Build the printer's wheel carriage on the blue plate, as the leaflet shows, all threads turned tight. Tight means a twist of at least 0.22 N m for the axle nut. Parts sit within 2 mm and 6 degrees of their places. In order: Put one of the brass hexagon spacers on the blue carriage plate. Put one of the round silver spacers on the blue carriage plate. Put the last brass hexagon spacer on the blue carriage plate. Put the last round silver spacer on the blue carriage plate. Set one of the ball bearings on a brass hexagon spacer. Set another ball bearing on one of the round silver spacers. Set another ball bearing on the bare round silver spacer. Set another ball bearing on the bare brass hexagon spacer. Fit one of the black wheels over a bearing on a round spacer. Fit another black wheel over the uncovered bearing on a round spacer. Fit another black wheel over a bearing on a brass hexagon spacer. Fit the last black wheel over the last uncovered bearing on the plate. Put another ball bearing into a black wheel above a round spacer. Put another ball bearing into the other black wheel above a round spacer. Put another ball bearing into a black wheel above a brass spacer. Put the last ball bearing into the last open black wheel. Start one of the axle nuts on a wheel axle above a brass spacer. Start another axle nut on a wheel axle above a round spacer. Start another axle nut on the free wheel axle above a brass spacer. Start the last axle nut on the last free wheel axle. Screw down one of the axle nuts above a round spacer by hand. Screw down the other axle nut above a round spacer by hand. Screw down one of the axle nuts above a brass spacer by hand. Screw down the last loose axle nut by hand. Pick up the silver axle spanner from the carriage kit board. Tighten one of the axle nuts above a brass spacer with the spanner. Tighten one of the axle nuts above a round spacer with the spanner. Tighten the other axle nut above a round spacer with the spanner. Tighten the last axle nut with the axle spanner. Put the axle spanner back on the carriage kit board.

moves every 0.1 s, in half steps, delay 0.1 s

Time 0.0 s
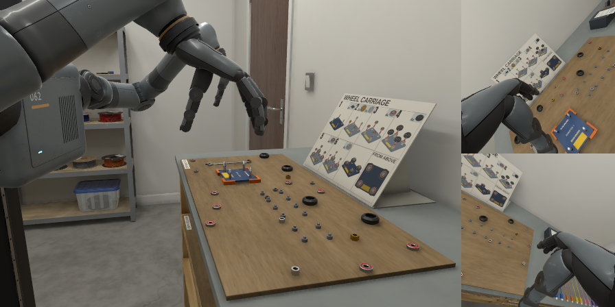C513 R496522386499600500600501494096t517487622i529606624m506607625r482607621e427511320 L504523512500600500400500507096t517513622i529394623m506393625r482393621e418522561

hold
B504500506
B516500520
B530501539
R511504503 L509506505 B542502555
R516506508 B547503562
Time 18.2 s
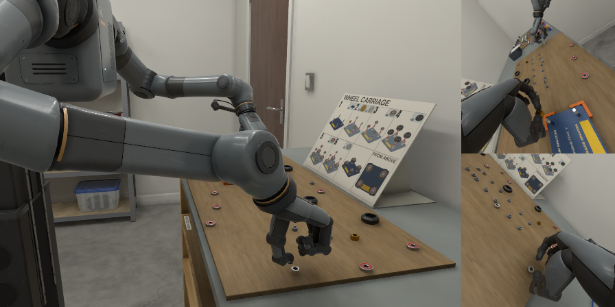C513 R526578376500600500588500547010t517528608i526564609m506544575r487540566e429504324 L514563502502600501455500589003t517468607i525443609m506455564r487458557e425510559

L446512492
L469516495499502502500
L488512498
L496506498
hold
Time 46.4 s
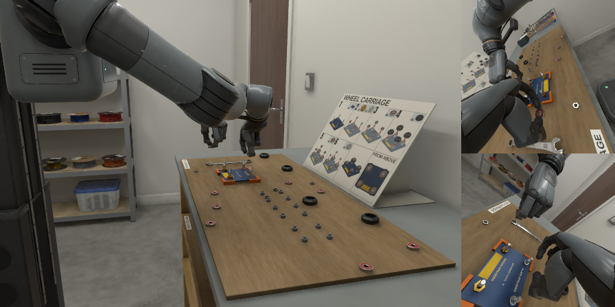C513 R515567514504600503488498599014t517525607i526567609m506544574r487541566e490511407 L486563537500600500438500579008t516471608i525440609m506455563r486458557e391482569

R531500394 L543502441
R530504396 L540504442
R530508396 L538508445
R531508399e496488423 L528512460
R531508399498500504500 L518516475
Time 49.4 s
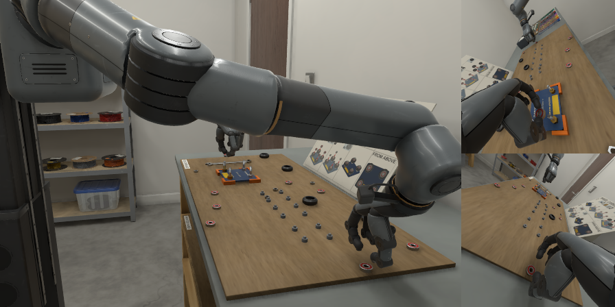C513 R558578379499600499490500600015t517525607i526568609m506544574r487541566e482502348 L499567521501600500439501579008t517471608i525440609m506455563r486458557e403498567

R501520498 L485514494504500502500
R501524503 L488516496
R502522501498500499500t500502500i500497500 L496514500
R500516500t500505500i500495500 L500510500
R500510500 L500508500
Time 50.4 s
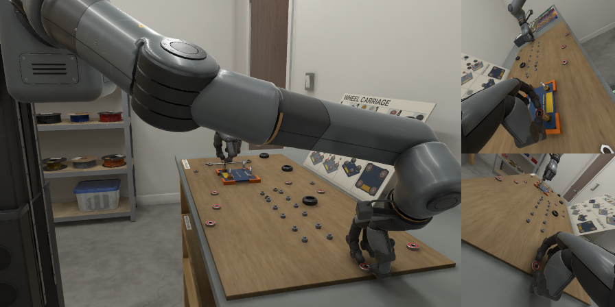C513 R558584379499600499490501600009t517528607i525562609m506544574r487541566e483504351 L497571520500600501439499579008t517471608i525440609m506455563r486458557e403499566

Ri500496498
Rt500503499m500500497r500500497 L498502499
Rm500500497r500500497 L498514499
R500500500t500503499i500497499m500500497 L500526500t502494497i500504498
R500490500t501503499i500496499m500500497r500501498 L500524500t501498499i500502499
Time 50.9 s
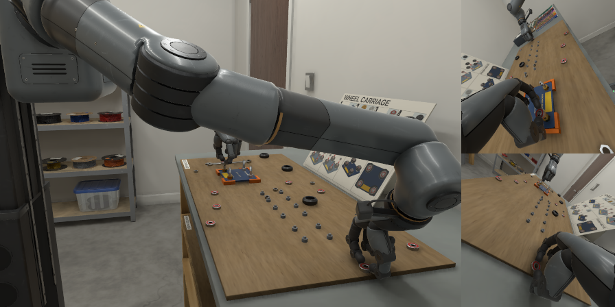C513 R558584379499600499490501600007t517529607i525561608m506544569r487541562e483504351 L497574520500600501439499579008t517471608i525440609m506455563r486458557e403501565

R499476502t501504499r500501498e497484485 L500514500t500501500i500499500
R497456505t501505498i500495498m500500497r500501498 L500508500t499502500i500499500
R493438517t501506498i500494498m500500497r500501497 Lt499503500i500498500
R487430538 Lt500506500i501493500m500501504r500501503
R481434562 L499496502t501503500m500500506r500502506
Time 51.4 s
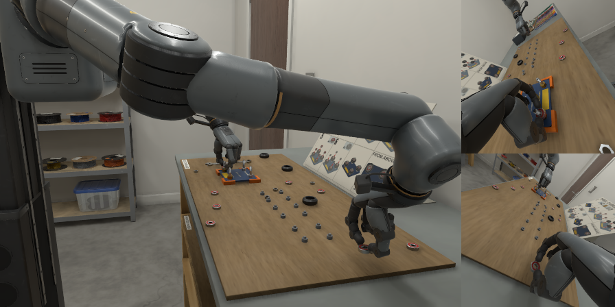C513 R557572383499600498490501600007t517529607i525560609m506544565r487542558e480499344 L497577520500600501439499579012t517474608i525437609m506455564r487458557e403502565

R475450582t501507498m500501498r500500499 L499478502m500500506r500502507
R474468592 L501456503t500499500m500500506r500501506
R471484598e505500503 L505434516500498500500m500501505r500500504
R470494599e509504509 L512424533500494500500m500501504
R470498599502498501500e512508515 L520438560500486500500
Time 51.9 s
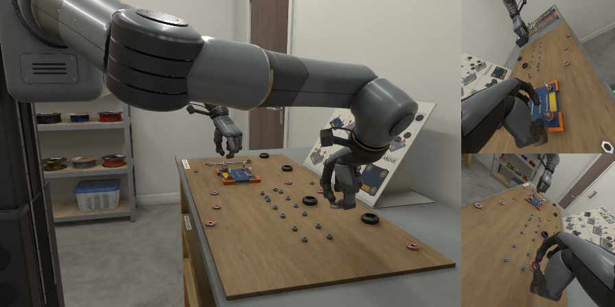C513 R549564407499600498490502600007t517529608i525560609m506545563r487542557e480497343 L498564524500600502437499578015t517475608i526432609m506456573r487460566e402494568

R470500599 L529462586498482499500r500500501
R471500602 L532482601498480499500m500500501
R471498602 L534494602500478500500
R472500600 L530502593500478500500
R471500598 L525504577500480500500
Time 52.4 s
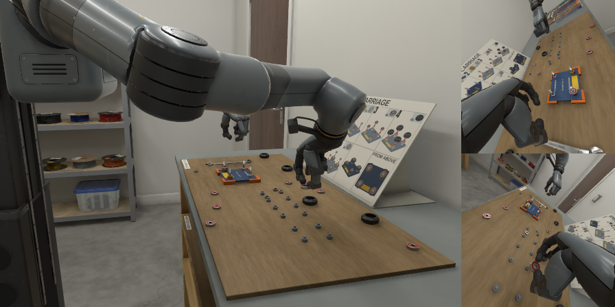C513 R540564434499600498490502599007t517529608i525560609m506545563r487542557e484502350 L506559548500600501424500564015t517475608i526432609m506456575r487460567e402490569

R468500599 L518508552500484500500
R468500599501498498500 L512510533500490500500
R471498598 L505508516
R470498599 L502502505501498498500
R470500599
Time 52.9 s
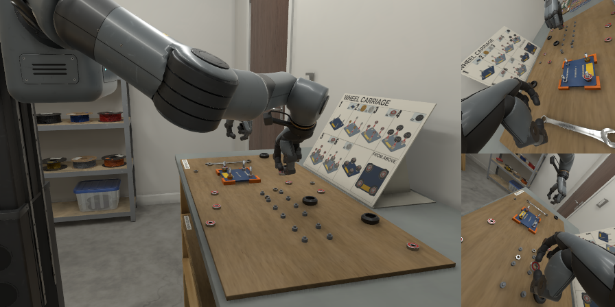C513 R532564461500600498489502599007t517529608i525560609m506545563r487542557e489507364 L509560557500600500418500558015t517475608i526432609m506456575r487460567e403492569

R470500599e522508566
R471500598500498500500
R470500599
R470502599
R472504596
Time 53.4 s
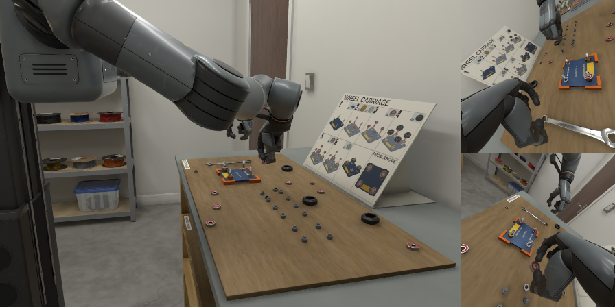C513 R524564485499600498488502599007t517529608i525560609m506545563r487542557e493508380 L509560557501600500418500558015t517475608i526432609m506456575r487460567e403492569

R473508585
R477512574
R484518551
R490520527
R496512507
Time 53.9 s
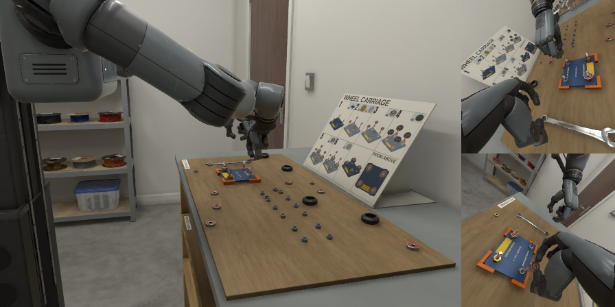C513 R518568504500600498488502599007t517529608i525560609m506545563r487542557e492510399 L508560557501600500418500558015t517475608i526432609m506456575r487460567e403492569

R500504500
hold
hold
R495506497502500508500
R491514495503500515500
